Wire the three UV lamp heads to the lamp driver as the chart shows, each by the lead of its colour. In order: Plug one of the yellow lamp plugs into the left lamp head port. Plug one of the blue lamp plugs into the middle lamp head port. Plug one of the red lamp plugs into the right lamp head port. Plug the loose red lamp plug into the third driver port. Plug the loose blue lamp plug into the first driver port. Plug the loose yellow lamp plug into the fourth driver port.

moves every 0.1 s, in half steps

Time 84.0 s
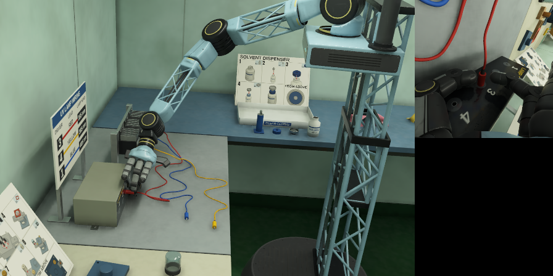C524 R442720605484562423510424436022t500476658i530621660m500521660r470619662e514603724

R569468530507486508500
R575456526513480512500
R578452510517476517500
R577454489519472518500
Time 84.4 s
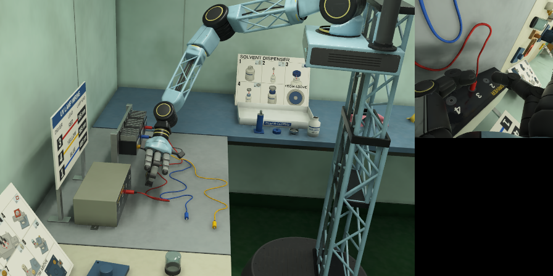C524 R458712610487567427525431432025t500475658i530624657m500523660r470624657e513587733

R572458480520472520500
R566462478522472520500
R564466477521472518500
R558470477521472516500
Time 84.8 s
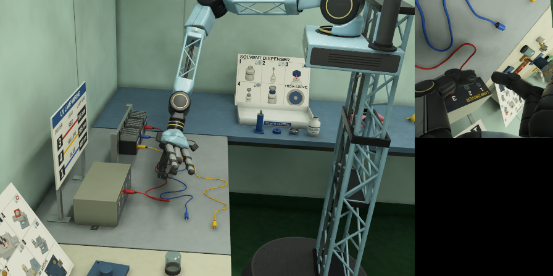C524 R472704606490576435548447430026t500475658i530624657m500523660r470624657e503563722

R554476478519470517500
R548482478519470517500
R543488478521470516500
R539492477521470516500
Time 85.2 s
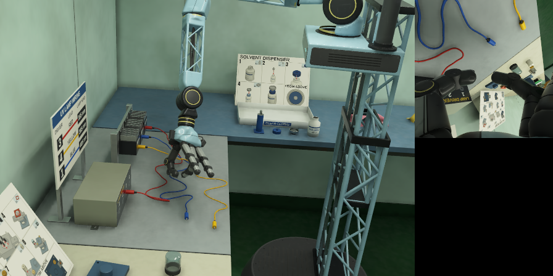C524 R482700602493583444568463436026t500475658i530624657m500523660r470624657e497544701

R536496476520468514500
R533502479519468512500
R527508480519468512500
R522514479519468512500
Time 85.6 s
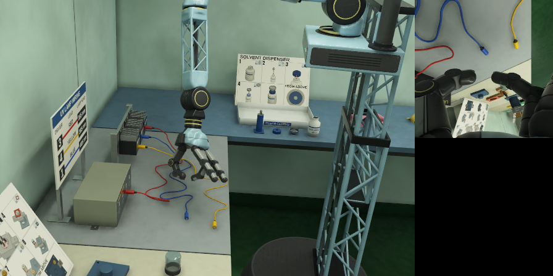C524 R489700597496589455584479450026t500475658i530624657m500523660r470624657e496533675

R517516477519468510500
R513522478519468510500
R510526479518466508500
R506534481518466508500
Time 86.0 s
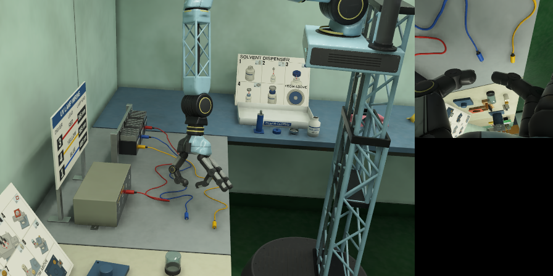C524 R492705593498594465595491471026t500475658i530624657m500523660r470624657e498530653

R499538481517466506500
R497542480517466506500
R493544481517466506500
R494542483515472505500
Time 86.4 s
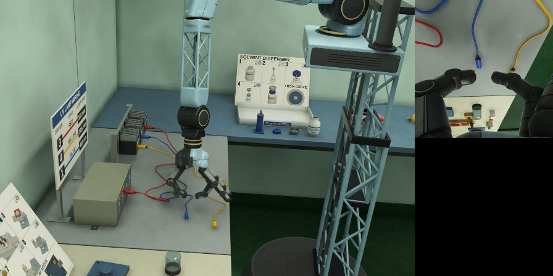C524 R492714589501597477600498495026t500475658i530624657m500523660r470624657e501536637

R493532486511478502500
R495520493507488502500
R497508499503494501500
hold
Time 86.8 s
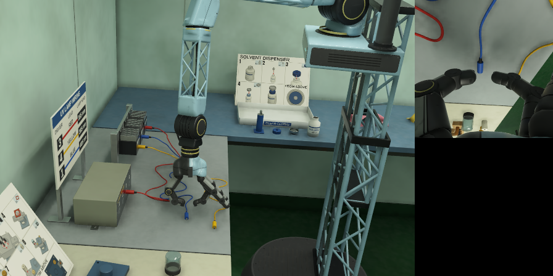C524 R490718587502598483600499506026t500475658i530624657m500523660r470624657e502540632

hold
R497512497500502500500
R493526492
R493538492500502500500
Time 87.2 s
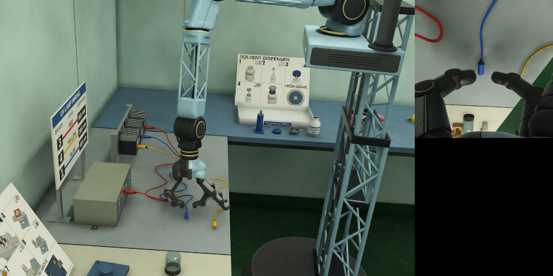C524 R490721586502598483600499506026t500475658i530624657m500523660r470624657e502543632

R494540494t500503500m500498500
R497536499t500506500m500495500
R500526500
R500514500m500495500
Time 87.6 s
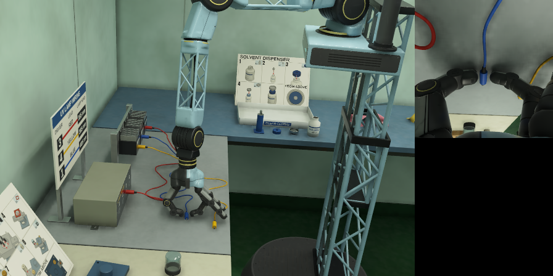C524 R489729585502598483600499505018t500479658i530624657m500520660r470624657e501551631

R500504500t500503500m500495500
Rm500495500
Rt500502500m500495500
Rt500503500m500495500
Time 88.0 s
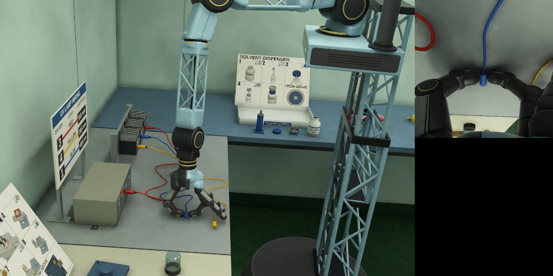C524 R489729585502598483600499505011t500481657i530624657m500515660r470624657e501551631

Rt500499500m500500501
Rt500505498i500497503m500490495r500497502
Rt500511493i500493506m500481487r500494505
Rt500516490i500493506m500474481r500493506
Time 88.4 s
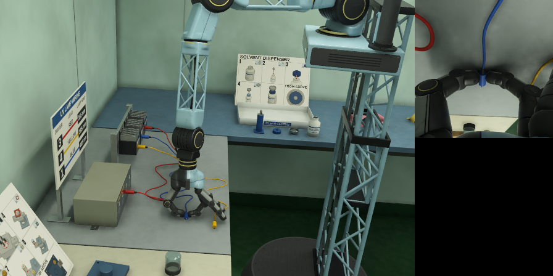C524 R489729585502598483600499505007t500482656i530623658m500512659r470621659e501551631

Rt500516491i500492507m500476483r500492506
Rt500517491m500475484r500492506
Rr500492506
Ri500491507r500492505
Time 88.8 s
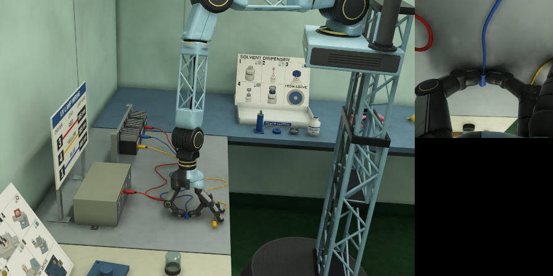C524 R489729585503598483600498505005t500483656i530622660m500512659r470613667e501551632

Ri500490508m500474483r500492505
R498498501r500492505
R496482499499502503500i500491507r500492505
R495464498497506503500i500490508r500492505
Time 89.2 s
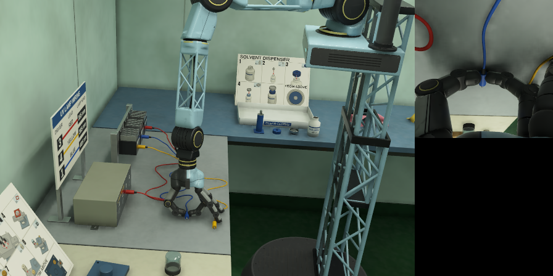C524 R489728585503598483600498505005t500483656i530617664m500512659r470604672e501550632

R488456496494514502500i500491506
R484458497491524499500t500513493i500494504m500478486r500496502
R477466496489532498500t500510495i500494504m500483490r500496502
R476476494488534496500t500508496m500485492
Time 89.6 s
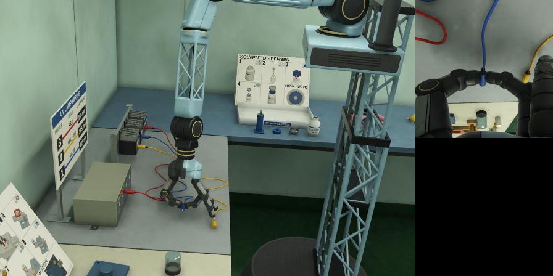C524 R486719584500597477599498489006t500483657i530604673m500512659r470598675e500543636

R476482492485534495500t500510495i500503498m500483490
R474484492485534495500t500512493m500480487
R475486494485534495500t500514492m500478485r500500499
R476486494485534493500t500516490i500504498m500475483r500501499
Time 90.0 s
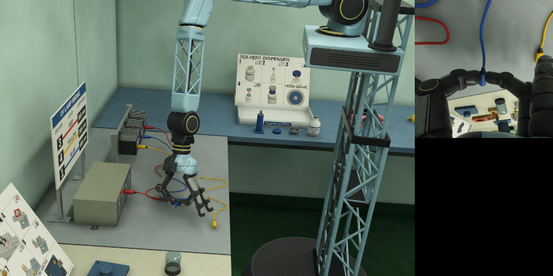C524 R480716582497595468593491465006t500483657i530604673m500512659r470596676e498543645

R476488492484534491500m500474482r500500499
R473490495484532491500t500518490m500473482r500498500
R475492494484532491500i500500499r500498501
R478492493483532489500i500498501
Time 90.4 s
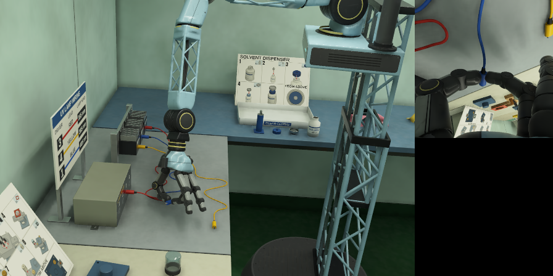C524 R475714581494591459581480445005t500484657i530607671m500512659r470595676e495547657

R476492492483532489500i500496502m500472481
R475494494483530489500i500494503
R476496492483530487500
R476496492483530487500i500495502
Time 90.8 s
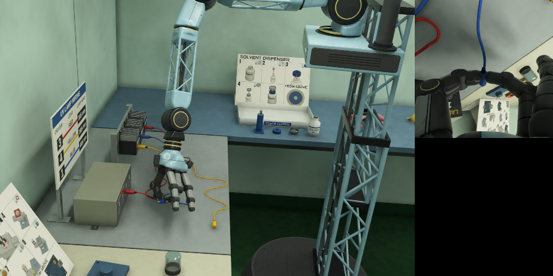C524 R470712579491586450564467431005t500484657i530601674m500512660r470595676e494553670

R476498494483530487500i500495502
R475500494482530485500
R475502494481528483500i500496502
R475502494481528483500
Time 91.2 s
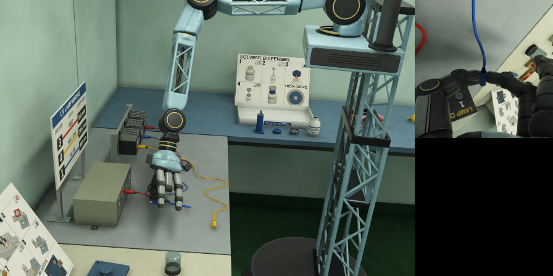C524 R464712577489581442543452424005t500484657i530596676m500512660r470595676e494563683

R475502494482528485500
R476504492481528483500
R474506492481526483500
R468510495481526483500
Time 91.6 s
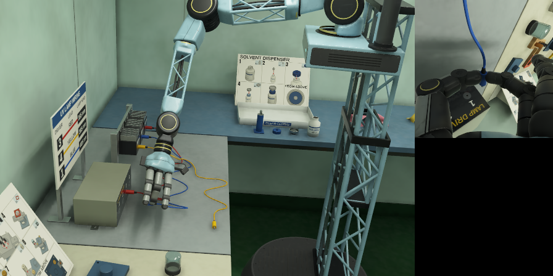C524 R459713576486574435521438424005t500484657i530594677m500512660r470595676e497576694

R460516495482526485500
R454522497484524486500
R456522501488518491500
R467516502494512496500t500516490m500474482r500499500
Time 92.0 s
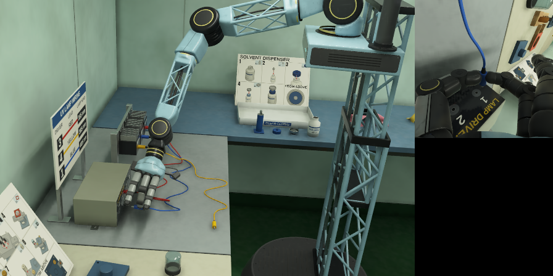C524 R450717575481569430502429430005t500484657i530594677m500512660r470595676e501590699

R481508501497506499500t500514492i500499500m500476485
Rt500512493m500479487r500499500
Rt500509495i500497501m500484491r500497501
Rt500507496i500499501m500486493r500498501
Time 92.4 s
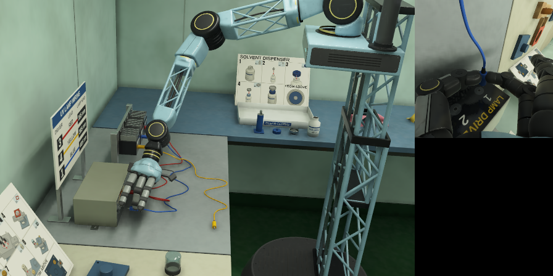C524 R447718575480568430500428430005t500484657i530593677m500512660r470593677e502592699

R500500500r500500501
R492506501499498496500i500501499m500486492r500502499
R484510502500496494500
R477510502500496494500
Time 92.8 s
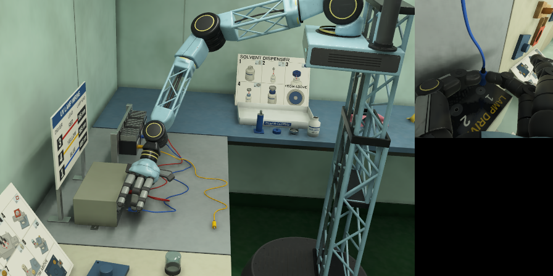C524 R446719575483568429499428431006t500483658i530592677m500512660r470593677e502594698

R479506501
R484504502499498498500
R485500501
R485500501
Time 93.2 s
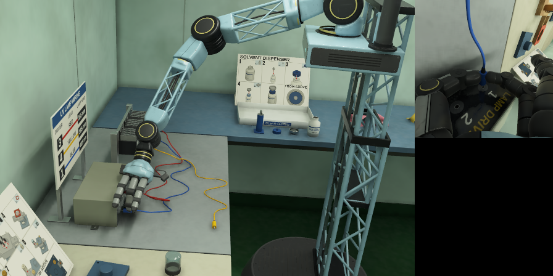C524 R442720575485568429499428431006t500483658i530593676m500512660r470594676e502596696

R489500498
hold
R494500502t500509495i500501500m500484491r500501500
Rt500511494m500482489
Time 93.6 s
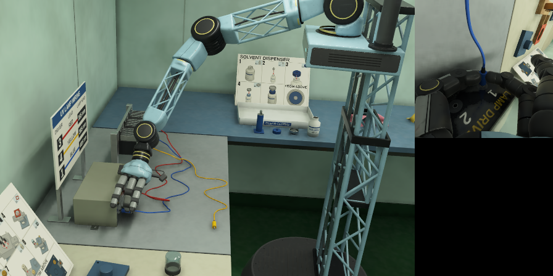C524 R441720575485568429499428431006t500483657i530593676m500512660r470594676e502597695

Rt500513493i500501500m500479487
Rt500515491m500475483
R492498501t500516490m500473481
R487498500t500517489m500472480
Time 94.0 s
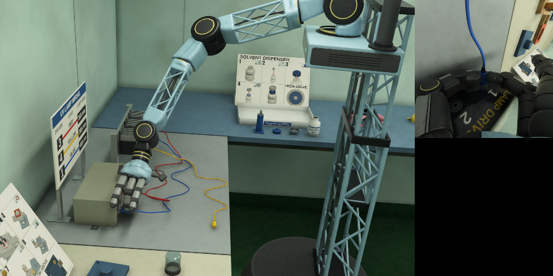C524 R440720575485568429499428431005t500484657i530594676m500512660r470595676e502597695

R485498501
R484498502
R482498502
R477498502
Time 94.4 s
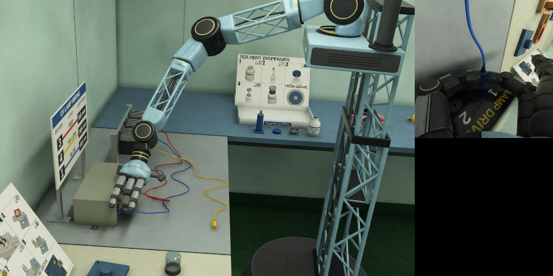C524 R440720575486568429499428431005t500484657i530594676m500512660r470595676e502597694

R475498503
R474498503
hold
hold
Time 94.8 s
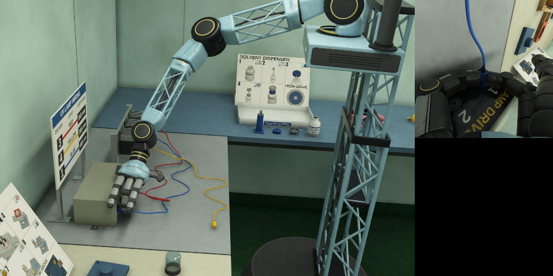C524 R439721575485568429498428431005t500484657i530594676m500512660r470595676e502597693

R491498503
R499496503
R501498502
hold
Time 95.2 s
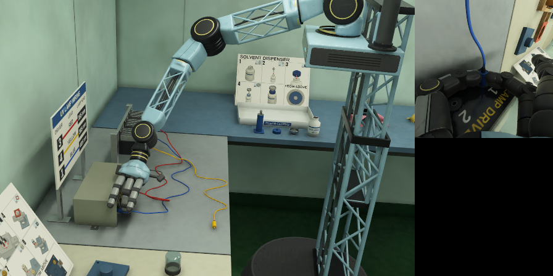C524 R439720575485568429499428431005t500484657i530594676m500512660r470595676e502597694

hold
R497498503t500509495m500485491
R495498504t500500499m500499500
Rt500499500m500500501
Rm500501500
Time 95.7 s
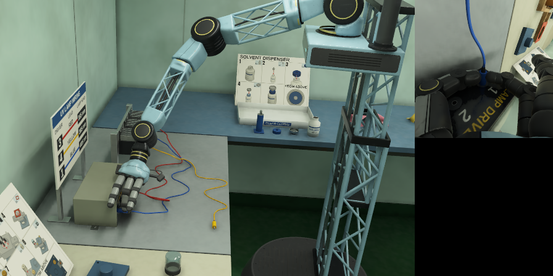C524 R439720575485568429499428431008t500482658i530594676m500513661r470595676e502597694

Rt500499500
Rm500500499
Rt500495500i500502499m500504499r500502499
Rt500492500i500515492m500508499r500515492
Ri500517491m500508499r500517491
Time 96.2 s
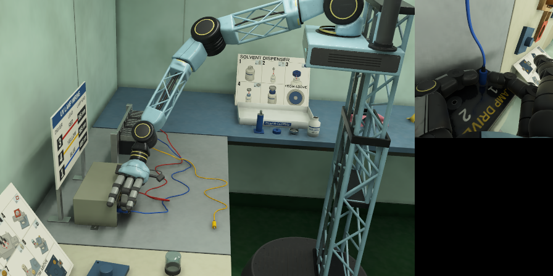C524 R438720575484568429498428431018t500477657i530602673m500519660r470602673e502597694

Rt500497500i500517490m500504500r500516490
R505498502i500515489r500516489
R525496504t500499500i500513490m500502500r500513490
R544490510503494501500i500510492r500510492
